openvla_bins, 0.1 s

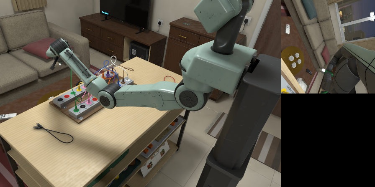R -463 -186 1320, 17 32 93, -84 -45 31, 0, tips 23 42 129, 25 66 131, 8 54 75, -14 52 67. Base. Camera 931, 9 -81 -58

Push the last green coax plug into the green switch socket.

131 137 138 137 134 125 0 128 128 128 128 128 128 128 128 128 128 128 128 128 128 128
